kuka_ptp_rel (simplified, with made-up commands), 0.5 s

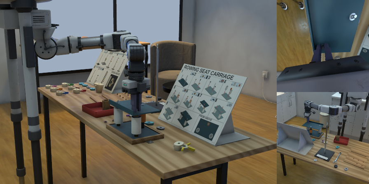R joints 19 95 93 96 85 87 145, 445 -490 136, 0 1 -100, 99 16 1, 13. Torso joints 591. Base. Camera -299 -1731 539, 51 83 -23, 85 -52 0

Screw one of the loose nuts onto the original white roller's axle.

PTP_REL {A1 0.07, A2 0.01, A3 0.03, A4 -0.11, A5 -0.04, A6 0.07, A7 0.98}
GRIP(27.5)
